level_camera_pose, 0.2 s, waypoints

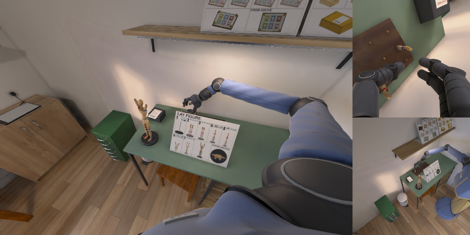R 94 654 808, -44 80 40, -44 -59 68, 30, tips 0 -27 177, 15 25 178, -15 25 178. Base. Head -22 44. Camera 780, 0 69 72, 100 0 0
R524663452456580540456441568030t500500500i500500500m500500500 B500500500 E500500

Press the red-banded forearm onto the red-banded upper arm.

R529663452442568544486438577030
